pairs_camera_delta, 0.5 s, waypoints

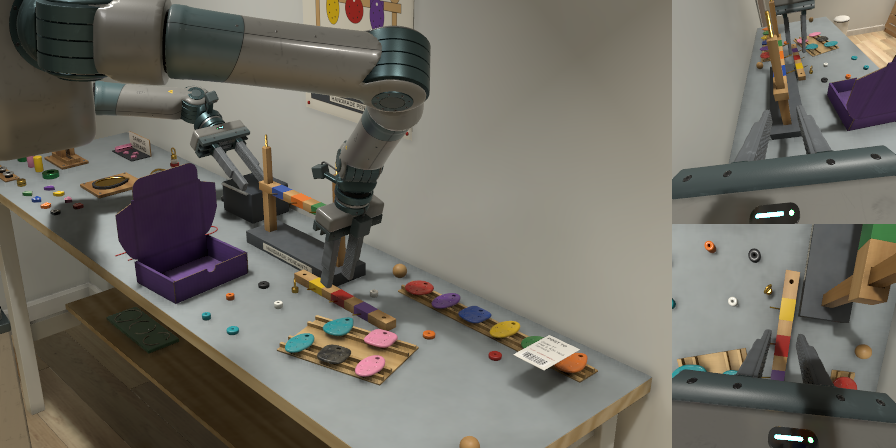R 3 99 1713, -15 81 57, 77 -27 58, 42. L -186 -96 1990, 57 71 -41, -76 27 -59, 42. Base. Camera 826, -2 -92 -40

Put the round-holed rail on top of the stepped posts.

R: position x=-5 y=+31 z=+22 rotation rx=+0.0 ry=+0.3 rz=-0.3 | L: position x=+0 y=+0 z=+0 | base forward=+0 left=+0 turn_left=+0.0
